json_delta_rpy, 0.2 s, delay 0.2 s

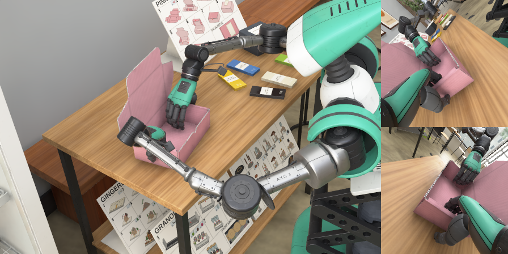R 608 -26 17, 5 0 -100, 25 97 1, 58, tips 15 9 124, 21 82 125, 4 83 125, -12 85 122, -27 87 109. L 651 179 31, 14 -9 -99, 20 98 -6, 13, tips 15 -36 122, 23 -64 125, 4 -65 124, -12 -65 122, -26 -67 109. Base. Camera 212 1254 1040, 22 -75 -62, -97 -24 -6

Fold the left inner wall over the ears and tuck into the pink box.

{"right": {"grip": 0.69, "index": {"index_x": 0.0, "index_y": 1.2, "index_z": -0.3}}, "left": {"position": {"x": 0.4, "y": 0.2, "z": -0.2}, "rotation": {"roll": 0.9, "pitch": -0.1, "yaw": 0.1}, "grip": 0.17, "thumb": {"thumb_x": -0.1, "thumb_y": -2.1, "thumb_z": -0.1}, "index": {"index_x": -0.3, "index_y": 1.5, "index_z": 0.1}, "middle": {"middle_x": 0.0, "middle_y": -1.4, "middle_z": 0.3}, "ring": {"ring_x": -0.1, "ring_y": 2.4, "ring_z": -0.7}, "little": {"little_x": -0.9, "little_y": 3.7, "little_z": 0.0}}}
